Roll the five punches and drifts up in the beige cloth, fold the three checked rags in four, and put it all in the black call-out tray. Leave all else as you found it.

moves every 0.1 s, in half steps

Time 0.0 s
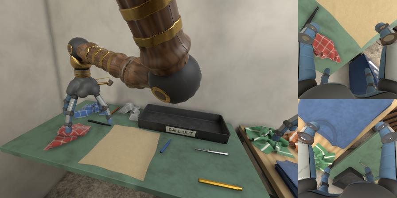C522 R647579355500600500403500525195t500390679i609500679m500609679r391500679e660509251 L435584392500600500597500475195t500610679i610500679m500390679r390500679e512521323

R498498498 L498500498
B501503500
B502513500
B504525500
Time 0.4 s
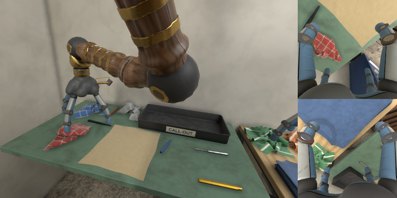C522 R645580356499600500403499525195t500390679i609500679m500609679r391500679e658509252 L432584393499600500597501475195t500610679i610500679m500390679r390500679e510521324

B505537499
B507547499
B508555500
B509560500
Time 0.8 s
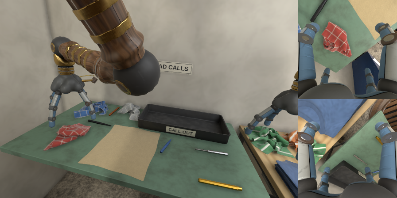C522 R623579365500600500403500525195t500390679i609500679m500609679r391500679e640509260 L411585402500600500597500475195t500610679i610500679m500390679r390500679e492521332

B510562499
B510561499
B509558499
B508553500
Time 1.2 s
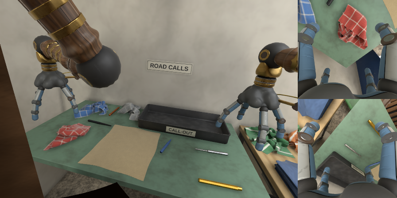C522 R599579375500600500403500526195t500390679i609500679m500609679r391500679e615509270 L387585413500600500597500474195t500610679i610500679m500390679r390500679e467521342

B507545500
B505536500
B504525500
R504500496 B502512500
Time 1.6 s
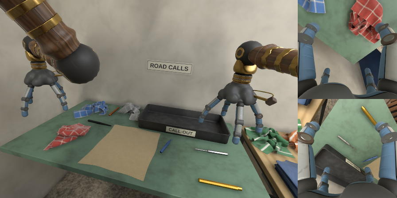C522 R585579381500600500403500525195t500390679i609500679m500609679r391500679e599509277 L373585419500600500597500474195t500610679i610500679m500390679r390500679e452521349

hold
hold
hold
L496500500
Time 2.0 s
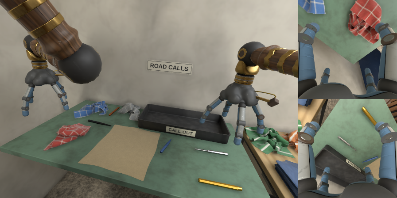C522 R587579380500600500403500526195t500390679i609500679m500609679r391500679e599508277 L375584418500600500597500474195t500610679i610500679m500390679r390500679e452521349

hold
hold
hold
hold
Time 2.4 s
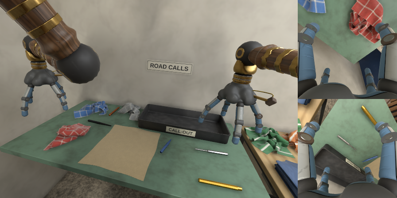C522 R586579381500600500403500525195t500390679i609500679m500609679r391500679e599509277 L374585419500600500597500474195t500610679i610500679m500390679r390500679e451521349

hold
hold
hold
L496498500
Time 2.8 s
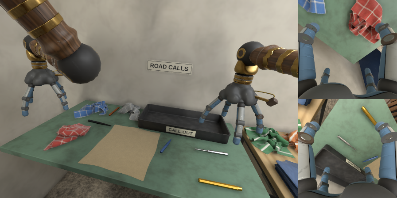C522 R586579381500600500403500526195t500390679i609500679m500609679r391500679e599509277 L374584418500600500597500474195t500610679i610500679m500390679r390500679e451521349

L494496504500502500500
L494494506502502502500
L494492508502504502500e492506496
L493488510504506504500e488510495
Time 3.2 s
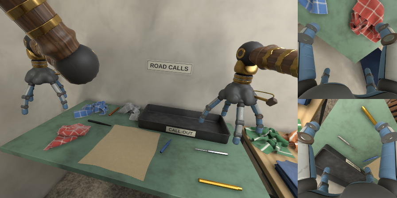C522 R586579381500600500403500526195t500390679i609500679m500609679r391500679e599508277 L373583420498600501596502472195t500610679i610500679m500390679r390500679e450521349

L489486513504506504500e488510495
L489484515504506504500e484508497
L491482518504508504500e484510495
L493482520504508506500e484512493
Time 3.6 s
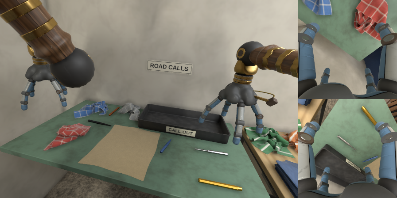C522 R586579381500600500403500526195t500390679i609500679m500609679r391500679e599508277 L372580424495600503594506468195t500610679i610500679m500390679r390500679e447523348

L493480522506510506500e482512493
L493476522506512506500e480512491
L495476522506512508500e477514489
L499476522506514508500e475516489
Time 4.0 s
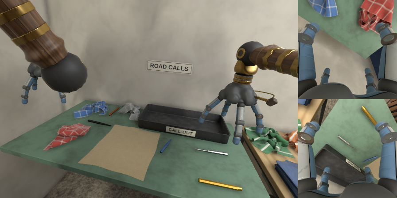C522 R586579381500600500403500526195t500390679i609500679m500609679r391500679e599508277 L371574430489599508590513459195t500610679i610500679m500390679r390500679e443526345

L503476524506516508500e475516489
L505476524506516508500e473516488
L507478522504518508500e469516486
L513478521504518508500e469516484
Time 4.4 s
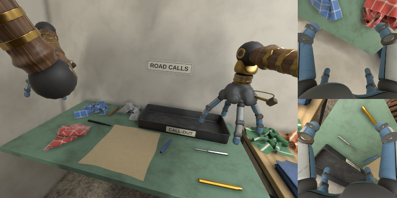C522 R586579381500600500403500526195t500390679i609500679m500609679r391500679e599508277 L372569435483598512583521448195t500610679i610500679m500390679r390500679e437530342

L517480521504518508500e469516484
L521482519504520508500e469516484
L523484517504520508500e471514486
L525486515502520508500e473512488
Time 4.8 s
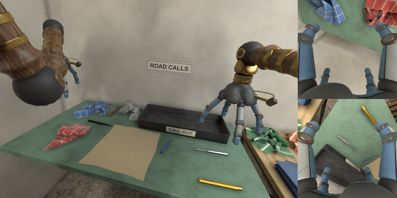C522 R586579381500600500403500526195t500390679i609500679m500609679r391500679e599509277 L378565440479596517573527437195t500610679i610500679m500390679r390500679e430534338

L525488513502518506500e472510490
L525488511502516506500e472508492
L525490511500516506500e476506497
L525492511500514506500e478506501
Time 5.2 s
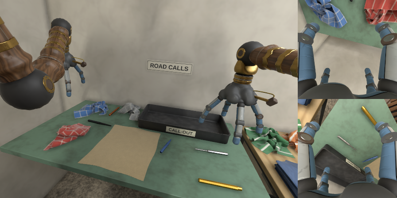C522 R586579381500600500403500526195t500390679i609500679m500609679r391500679e599508277 L384563443476595519562531428195t500610679i610500679m500390679r390500679e423536336

L525494511500512504500e480504503
L524494509500512504500e482502503
L522496509500512506500e482502503
L524498507498510506500e482502503
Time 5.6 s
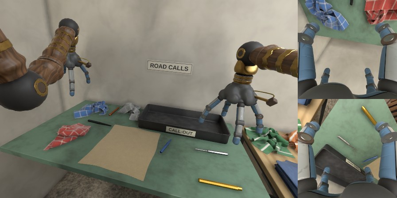C522 R586579381500600500403500526195t500390679i609500679m500609679r391500679e599509277 L389561446473594521555533423195t500610679i610500679m500390679r390500679e419537336

L524500503498510506500e484502503
L524504499498512506500e484502499
L526506497498512506500e482502499
L526508495496512506500e484502499
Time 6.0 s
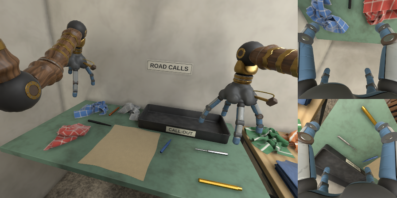C522 R586579381500600500403500526195t500390679i609500679m500609679r391500679e599508277 L396562446470593521546534418195t500610679i610500679m500390679r390500679e415538335

L529512492496510504500e484502499
L529516490496510504500e484504497
L529518486494512506500e486504495
L531520482494512506500e486502493
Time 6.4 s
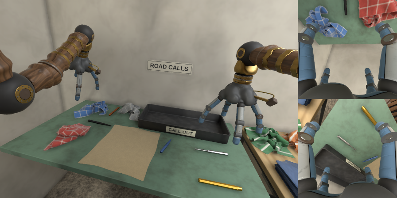C522 R586579381500600500403500526195t500390679i609500679m500609679r391500679e599509277 L403566444467592520537532413195t500610679i610500679m500390679r390500679e411539334

L531520480494512506500e486502493
L533522480494512504500e488502495
L539520484494512502500e490502499
L545514490496512498500e492500504
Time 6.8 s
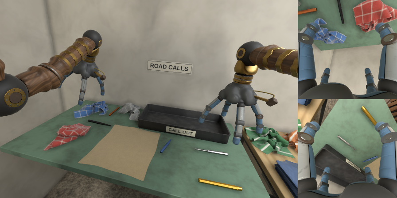C522 R586579381500600500403500526195t500390679i609500679m500609679r391500679e599509277 L411571440466592519528529408195t500610679i610500679m500390679r390500679e408539332

L550506499498510494500e493498512
L558494509501512490500e493494522
L563484522503512486500e490490533
L564472534505512484500e488488543
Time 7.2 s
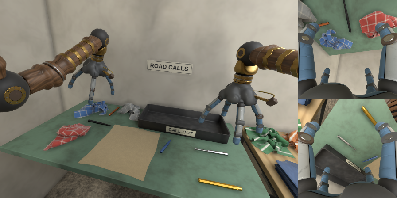C522 R586579381500600500403500526195t500390679i609500679m500609679r391500679e599508277 L425569443474594522522528407195t500610679i610500679m500390679r390500679e406538335

L562464540507514482500e485486549
L560458539507514480500e479482553
L554456537505512480500e475480555
L546456533505512482500e471478554
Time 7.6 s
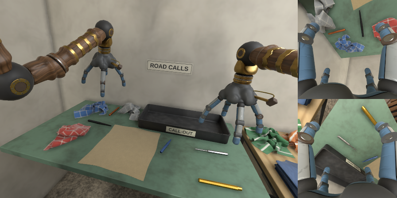C522 R586579381500600500403500526195t500390679i609500679m500609679r391500679e599509277 L439561452489595528516530406195t500610679i610500679m500390679r390500679e402535346

L541460526503512484500e467476550
L533466520501512486500e463476548
L525472513501512488500e459476544
L520478509499512488500e458476542
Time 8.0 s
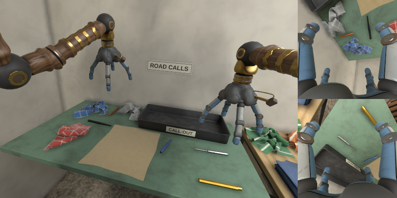C522 R586579381500600500403500526195t500390679i609500679m500609679r391500679e599509277 L447554456499595530511530405195t500610679i610500679m500390679r390500679e394530356

L512482505497512490500e456474538
L504490498494510494500e456474536
L500496494494510496500e454474531
L494504492492510496500e452474527
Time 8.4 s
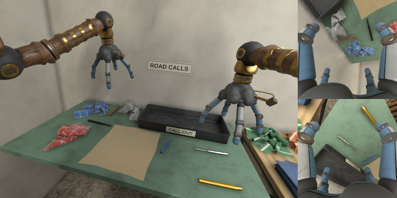C522 R586579381500600500403500526195t500390679i609500679m500609679r391500679e599509277 L449553456505596526504526403195t500610679i610500679m500390679r390500679e384525363

L489512489492512498500e455474523
L485518487492512500500e455476521
L481524485490512501500e457476520
L477528485490512501500e461476516
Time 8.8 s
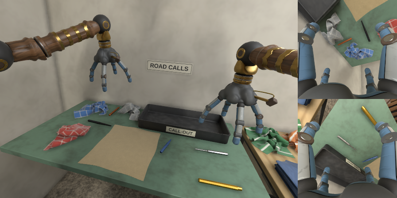C522 R586579381500600500403500526195t500390679i609500679m500609679r391500679e599509277 L446558453506598519495519402195t500610679i610500679m500390679r390500679e374520366

L475530485490512503500e461478514
L471532484490510503500e463480512
L471534484492510504500e467480508
L469534484492510504500e470480506
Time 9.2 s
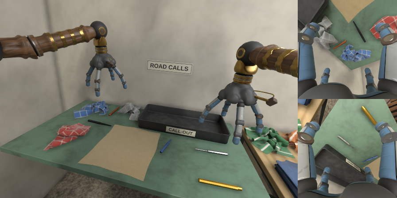C522 R586579381500600500403500526195t500390679i609500679m500609679r391500679e599508277 L441565450505599513488514402195t500610679i610500679m500390679r390500679e366516367

L467534482492510504500e472482506
L469532484492508504500e474484507
L469530484492508504500e478486507
L471526484492508502500e480486505
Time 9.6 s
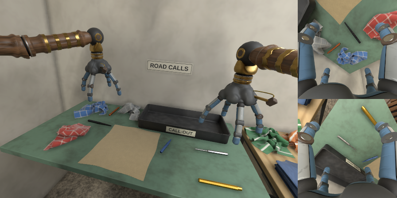C522 R586579381500600500403500526195t500390679i609500679m500609679r391500679e599509277 L433573446502600506480506402195t500610679i610500679m500390679r390500679e359513367

L473524484494506502500e482488503
L475522487494504504500e486488503
L477518487494504502500e488490505
L481516489496504502500e490492503
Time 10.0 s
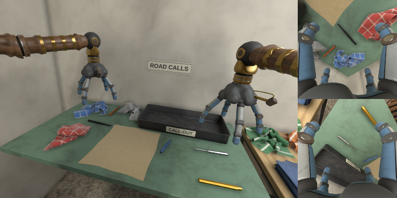C522 R586579381500600500403500526195t500390679i609500679m500609679r391500679e599509277 L428578444501600502476502403195t500610679i610500679m500390679r390500679e355511367

L484514491e494494504
L486508493498500500500e496494504
L490504493498500500500
L494502496498502500500
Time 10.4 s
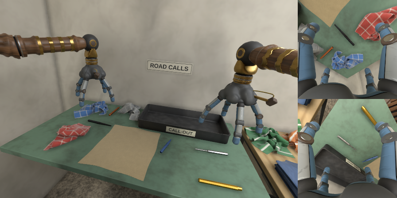C522 R586579381500600500403500526195t500390679i609500679m500609679r391500679e599508277 L426580442500600500475500403195t500610679i610500679m500390679r390500679e353511366

hold
hold
hold
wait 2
L496496496
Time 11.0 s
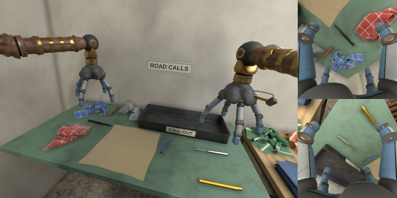C522 R586579381500600500403500526195t500390679i609500679m500609679r391500679e599509277 L426580442500600500475500403195t500610679i610500679m500390679r390500679e353511367

hold
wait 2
Li503500499r497500499
Li513500495r487500495
Li523500489r477500489
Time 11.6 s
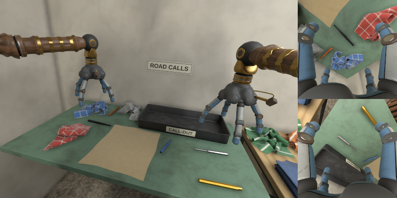C522 R586579381500600500403500526195t500390679i609500679m500609679r391500679e599509277 L425580442500600500475500403195t500610679i613500678m500390679r387500678e353511366

Li525500486r475500486
Li523500484r477500484
Li515500488r485500488
Li510500492r490500492
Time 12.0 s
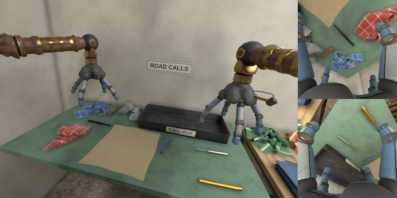C522 R586579381500600500403500526195t500390679i609500679m500609679r391500679e599509277 L425580442500600500475500403195t500610679i641500661m500390679r359500661e353511366

hold
hold
Ri503500499r497500499
Ri513500494r487500494
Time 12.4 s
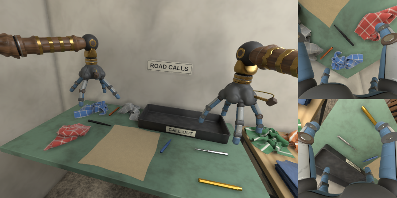C522 R586579381500600500403500526195t500390679i611500679m500609679r389500679e599508277 L425580442500600500475500403195t500610679i646500657m500390679r354500657e353511366

Ri523500489r477500489
Ri526500486r474500486
Ri522500486r478500486
Ri516500488r484500488
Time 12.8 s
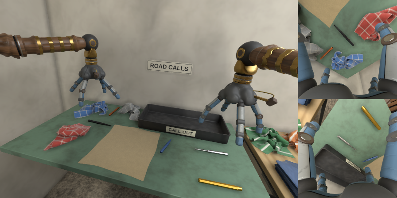C522 R586579381500600500403500526195t500390679i639500664m500609679r361500664e599508277 L425580442500600500475500403195t500610679i646500657m500390679r354500657e353511366

hold
hold
R498498498t500501500 Lt500499500m500501500
R496498494500506500500t500506500m500494500 Lt500494500m500506500
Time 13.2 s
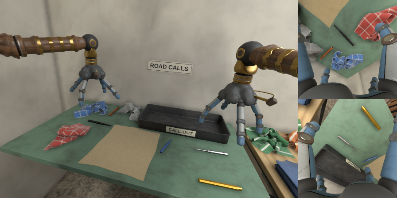C522 R586579381500600500403500526195t500391679i645500658m500609679r355500658e599509277 L425580442500600500475500403195t500609679i646500657m500390679r354500657e353511366

R495498490500512500500t500511500m500489500 Lt500488500m500512500
R493500484500518500500t500512500m500489500 Lt500489500m500512500
R491500479500522500500t500509500m500489500 L500500498t500491500m500511500
R489500477500524500500t500506500m500489500 Lt500494500m500511500
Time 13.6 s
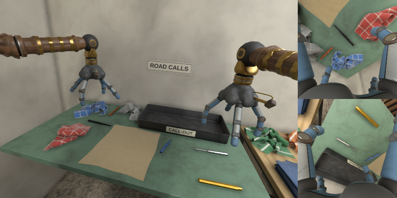C522 R584579377500600500408500540171t500404679i646500658m500595679r354500658e596511274 L426580442500600500475500403171t500596679i646500657m500405679r354500657e353511366

R489500477500526500500t500505500m500489500 L498500500t500495500m500511500
R489500477500526500500t500505500m500489500 L498500500500502500500t500495500m500511500
R487500477500526500500t500507500m500489500 Lt500493500m500511500
R489500477500526498500t500507500m500489500 Lt500492500m500511500
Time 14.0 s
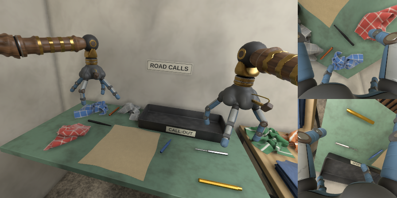C522 R582579373500600501419499558151t500412679i646500658m500582679r354500658e591516269 L425580442500600500474500403150t500588679i646500657m500419679r354500657e353510367

R489502475498526500500t500508500m500489500 L500500498t500492500m500511500
R489500475498526500500t500508500m500489500 Lt500492500m500512500
R489500477500526500500t500508500m500489500e495504488 Lt500492500m500512500
R489500477500526500500t500508500m500488500e513490487 L498500500502502500500t500492500m500512500
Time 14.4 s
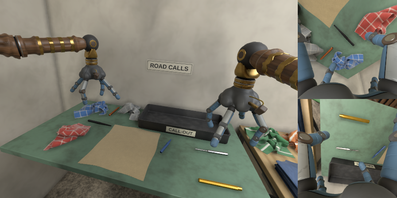C522 R580580368500600500432500573128t500422679i646500658m500569679r354500658e587519264 L426581442500600500474500404126t500578679i646500657m500432679r354500657e353511367

R491500477500524500500t500508500m500488500e519484487 Lt500492500m500512500
R489500477500524500500t500508500m500488500e519482489 Lt500492500m500512500
R489500477500526500500t500509500m500487500e519482489 L500498498t500490500m500512500
R489500477500526502500t500511500m500487500e519482489 L500500498t500489500m500513500
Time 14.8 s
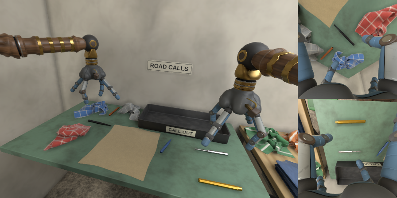C522 R578580363501600500448500586103t500432679i646500658m500555679r354500658e590515260 L426581442500600500473500404102t500567679i646500657m500446679r354500657e353511367

R489500477500526502500t500512500m500487497e519480489 L500500500500502500500t500488500m500513496
R489500477500526500500t500512499m500487491e519480489 Lt500488500m500513491
R491500477500524500500t500513500m500488488e519480489 Lt500487500m500511488
R489500477500524502500t500513500m500488487e519480491 L500500498t500487498m500512487
